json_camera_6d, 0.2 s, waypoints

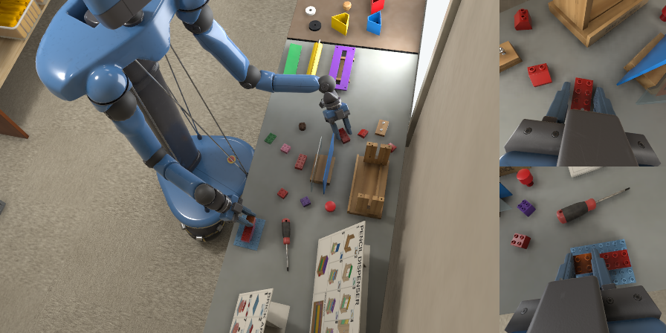R 2 203 1823, 74 46 50, -28 87 -40, 30. L 392 -136 1983, 37 87 31, -91 42 -8, 42. Base. Camera 1779, -13 -44 -89
{"right": {"position": [0.002, 0.203, 1.823], "rotation": [0.618, -0.158, -0.770, -0.277, 0.873, -0.401], "gripper": 0.030}, "left": {"position": [0.392, -0.136, 1.983], "rotation": [0.202, 0.255, -0.946, -0.906, 0.416, -0.082], "gripper": 0.042}, "base": [0.000, 0.000, 0.000]}

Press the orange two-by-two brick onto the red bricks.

{"right": {"position": [0.002, 0.203, 1.823], "rotation": [0.619, -0.158, -0.770, -0.276, 0.873, -0.401], "gripper": 0.000}, "left": {"position": [0.392, -0.134, 1.985], "rotation": [0.202, 0.255, -0.945, -0.905, 0.417, -0.081], "gripper": 0.042}, "base": [0.000, 0.000, 0.000]}
